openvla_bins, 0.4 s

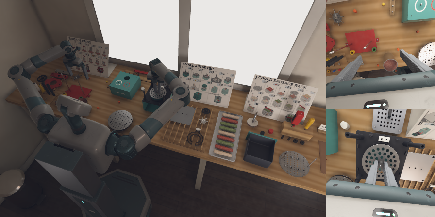R -41 -133 1748, 4 63 78, 94 24 -24, 19. L -630 -246 1735, 4 63 78, 94 23 -23, 128. Base. Camera 1446, -4 -62 -78

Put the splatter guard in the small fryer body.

128 129 129 128 128 128 0 128 128 128 128 128 128 255 128 128 128
